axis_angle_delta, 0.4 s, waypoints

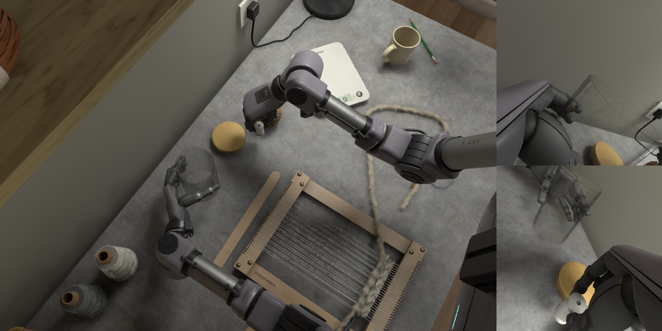R 523 -260 76, 0 -1 -100, 78 62 0, 3, tips 14 34 123, 22 60 125, 5 44 67, -11 40 59, -27 38 54. L 600 -64 83, -17 -95 -26, -98 17 -1, 93, tips 15 10 123, 25 -101 126, 5 -95 127, -15 -94 122, -38 -94 107. Base. Camera 328 185 1009, 17 -33 -93, -89 -45 0

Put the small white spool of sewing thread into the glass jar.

right position: 0.3 1.0 2.8; rotation: 0.04 -0.18 0.98 4.7; gripper: 0.0; thumb: 0.3 0.9 -0.2; index: -0.1 -0.9 -0.3; middle: 0.0 0.1 -0.3; ring: 0.0 0.1 -0.3; little: 0.0 0.1 -0.2
left position: -0.1 0.0 -0.3; rotation: -0.34 0.93 -0.15 0.5; gripper: 7.9; thumb: -0.2 -2.7 0.4; index: 0.4 1.1 0.2; middle: -0.1 1.1 0.0; ring: -0.3 0.5 0.0; little: 0.0 0.0 0.0
base: 0.0 0.0 0.0
